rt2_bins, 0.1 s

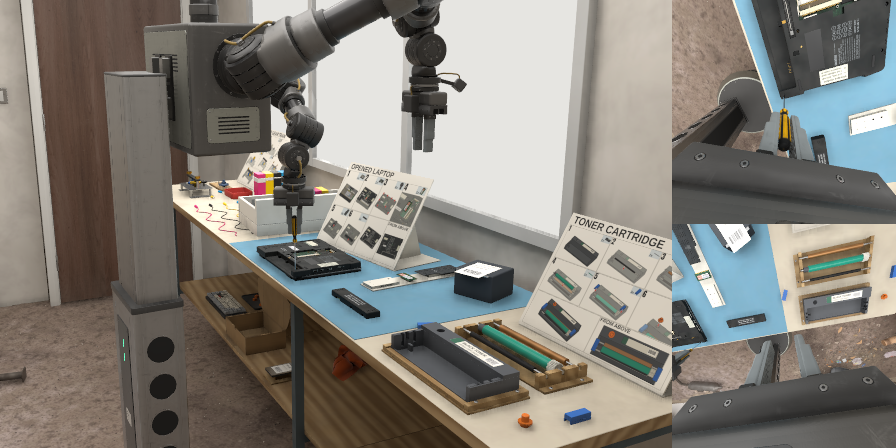R 449 -291 1241, 0 0 -100, -1 -100 0, 30. L 350 173 956, 1 0 -100, 86 -52 0, 14. Base. Camera -498 -1609 1457, 47 85 -24, 88 -48 0

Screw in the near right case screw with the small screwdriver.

0 128 128 128 128 128 128 186 128 129 128 127 129 85 255 128 128 128
